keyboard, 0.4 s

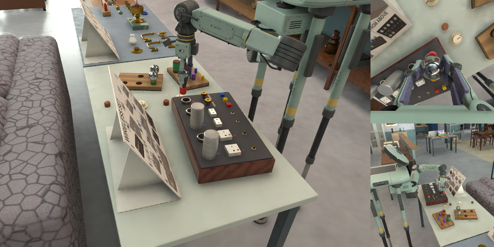R 13 544 1037, -1 100 0, 30 0 95, 45. Base. Camera 727, 2 60 80, 100 -3 0

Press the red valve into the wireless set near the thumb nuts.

> d11 f12 s11 x9
